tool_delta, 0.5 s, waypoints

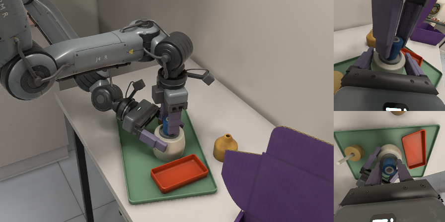R 31 599 729, 0 100 0, 33 0 -95, 43. L 36 641 727, 85 23 -47, -49 0 -87, 84. Base. Camera 704, 2 61 79, 100 -4 0

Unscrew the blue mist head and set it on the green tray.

R500500500500500496480 L500500500500500500487 B500500500
